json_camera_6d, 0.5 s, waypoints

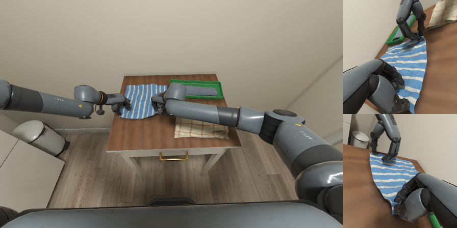R -67 -22 748, -3 59 81, -69 -60 41, 0, tips 18 42 122, 24 58 125, 6 56 124, -13 52 121. L -263 -21 759, 3 57 82, -71 59 -38, 33, tips 17 -22 124, 26 -71 125, 6 -71 125, -15 -72 121. Base. Head -2 54. Camera 1440, 0 -59 -81
{"right": {"position": [-0.067, -0.022, 0.748], "rotation": [-0.726, 0.543, -0.421, -0.687, -0.597, 0.415], "gripper": 0.000, "thumb": [0.018, 0.042, 0.122], "index": [0.024, 0.058, 0.125], "middle": [0.006, 0.056, 0.124], "ring": [-0.013, 0.052, 0.121]}, "left": {"position": [-0.263, -0.021, 0.759], "rotation": [0.705, 0.572, -0.419, -0.709, 0.594, -0.381], "gripper": 0.033, "thumb": [0.017, -0.022, 0.124], "index": [0.026, -0.071, 0.125], "middle": [0.006, -0.071, 0.125], "ring": [-0.015, -0.072, 0.121]}, "base": [0.000, 0.000, 0.000], "head": [-0.029, 0.942]}

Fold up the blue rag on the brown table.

{"right": {"position": [-0.067, -0.022, 0.748], "rotation": [-0.726, 0.543, -0.421, -0.687, -0.597, 0.415], "gripper": 0.000, "thumb": [0.019, 0.052, 0.118], "index": [0.023, 0.049, 0.121], "middle": [0.006, 0.053, 0.123], "ring": [-0.013, 0.052, 0.121]}, "left": {"position": [-0.264, -0.013, 0.771], "rotation": [0.706, 0.574, -0.415, -0.708, 0.596, -0.378], "gripper": 0.033, "thumb": [0.016, -0.022, 0.124], "index": [0.026, -0.071, 0.125], "middle": [0.006, -0.071, 0.125], "ring": [-0.015, -0.072, 0.121]}, "base": [0.000, 0.000, 0.000], "head": [-0.031, 0.943]}
